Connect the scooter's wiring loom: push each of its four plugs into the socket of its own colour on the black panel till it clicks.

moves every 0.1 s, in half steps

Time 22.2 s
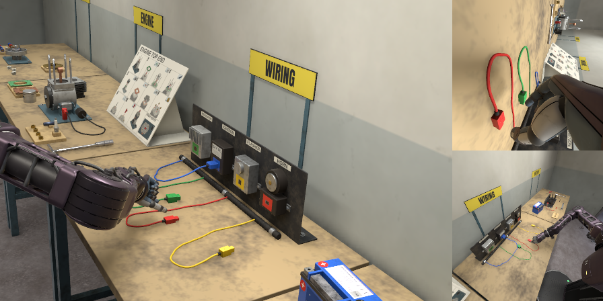C522 R468659549568564537452500588024t513514605i512565605m505536562r492533555l482533550e453606452

R499506495
hold
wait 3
R499498502
R501498503
hold
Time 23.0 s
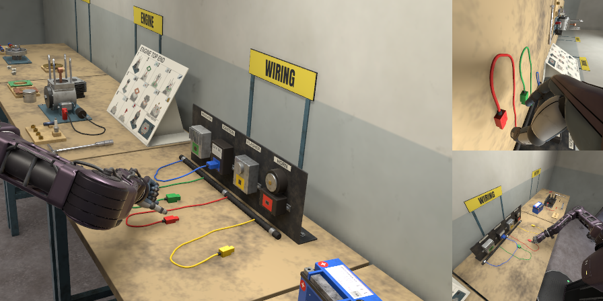C522 R468660549567564537452500588024t513514605i512565605m505536562r492533555l482533550e453605451

hold
hold
R507518504500502500500t500505500i500496500
R514534508
R521546512500504500500i500496500
R521542512t500504500i500496500
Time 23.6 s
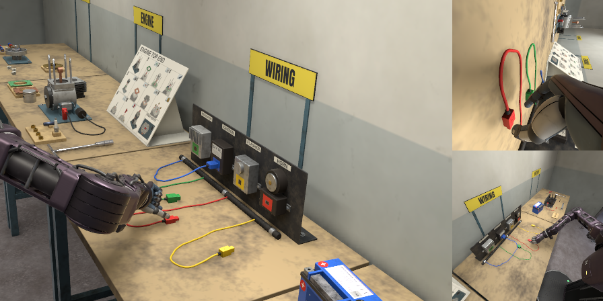C522 R471665550567564536453500588018t513518605i512561605m505536562r492533555l482533550e453609453

R515532509t500504500i500496500
R509520505t500504500i500496500
Rt500504500i500496500
Rt500504500i500496500
Rt500504500i500496500
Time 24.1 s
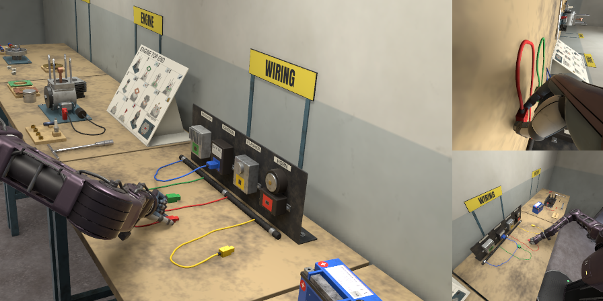C522 R473669551568564536453500589010t513524605i513556605m505536562r492533555l482533550e453612455

Rt500505500i500496500
Rt500505500i501495500
Rt501512496i502488496m500500499r500500499l501500499
Rt502524490i504477490m500500497r500500498l501500498
Rt504533482i506468482
